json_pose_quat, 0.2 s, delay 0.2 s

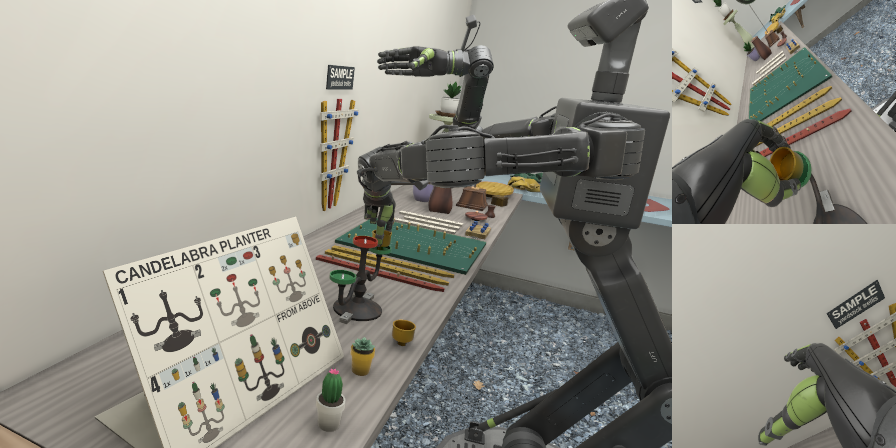R 506 -122 570, 62 75 -23, 78 -61 13, 96, tips 15 -12 123, 21 106 124, 4 106 125, -13 107 122, -28 104 102. L 464 53 150, 0 1 -100, 2 100 1, 38, tips 16 -18 124, 23 -72 125, 5 -71 125, -10 -42 56, -22 -42 51. Base. Camera 295 1258 545, 22 -93 -29, -96 -26 9
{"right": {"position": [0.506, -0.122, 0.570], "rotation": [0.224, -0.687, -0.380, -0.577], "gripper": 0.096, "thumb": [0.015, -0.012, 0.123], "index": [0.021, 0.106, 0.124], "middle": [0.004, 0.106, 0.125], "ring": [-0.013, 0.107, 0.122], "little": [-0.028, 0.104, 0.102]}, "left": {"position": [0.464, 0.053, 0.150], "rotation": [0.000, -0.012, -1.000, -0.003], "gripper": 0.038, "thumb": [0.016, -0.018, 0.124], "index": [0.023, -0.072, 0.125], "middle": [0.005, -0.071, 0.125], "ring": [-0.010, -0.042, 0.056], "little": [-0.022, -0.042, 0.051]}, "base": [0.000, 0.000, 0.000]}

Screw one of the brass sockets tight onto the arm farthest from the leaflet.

{"right": {"position": [0.505, -0.122, 0.569], "rotation": [0.224, -0.687, -0.381, -0.577]}, "left": {"position": [0.462, 0.055, 0.151], "rotation": [0.003, -0.425, -0.905, 0.002], "gripper": 0.024, "thumb": [0.019, -0.059, 0.109], "index": [0.021, -0.050, 0.118], "middle": [0.005, -0.051, 0.117], "ring": [-0.010, -0.042, 0.057], "little": [-0.022, -0.042, 0.050]}}
